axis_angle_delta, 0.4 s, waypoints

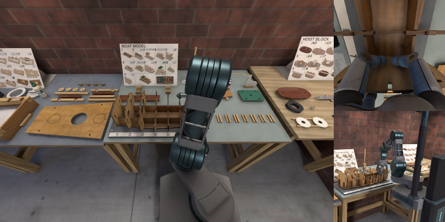R 508 6 36, 0 1 -100, 70 -71 -1, 19, tips 0 -19 157, 19 0 157, 0 19 157, -19 0 157. Base. Head 0 52. Camera 16 163 665, 62 0 -78, 0 -100 0

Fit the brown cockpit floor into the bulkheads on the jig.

position: 0.0 0.0 1.6; gripper: 2.6; thumb: 0.0 -0.3 0.0; index: 0.4 0.0 0.0; middle: 0.0 0.4 0.0; ring: -0.4 0.0 0.0
